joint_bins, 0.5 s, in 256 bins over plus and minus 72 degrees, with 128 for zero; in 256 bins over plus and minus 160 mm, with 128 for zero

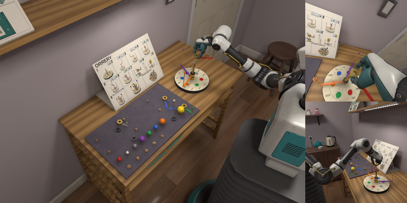R joints 26 45 101 34 -85 45, 533 -468 1009, 14 21 -97, 82 -57 -1, 11, tips 15 28 124, 15 65 125, 7 45 63, -10 42 56, -22 41 51. Torso joints 353. Base. Camera 191 677 1902, 32 -58 -75, -87 -49 0

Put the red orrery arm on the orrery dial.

123 124 125 125 136 126 0 128 128 128 128 128 128 128 128 128 128 128 128 128 128 128 128 128 128 128
